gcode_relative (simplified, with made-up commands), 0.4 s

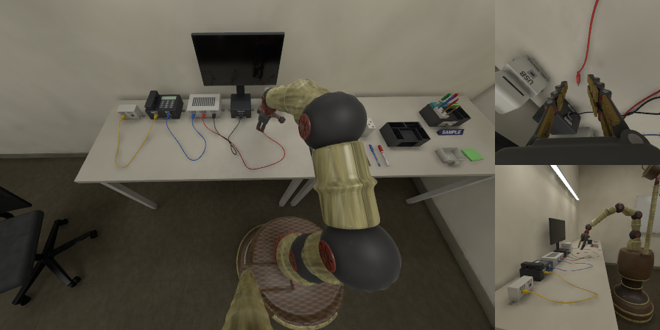R 695 81 86, 35 4 -94, -81 51 -28, 44. Base. Camera 42 189 802, 48 -2 -88, -3 -100 0

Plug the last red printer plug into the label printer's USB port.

G91 G1 X0.3 Y-0.4 Z-3.7 A0.1 B0.2 C0.7 S44.4
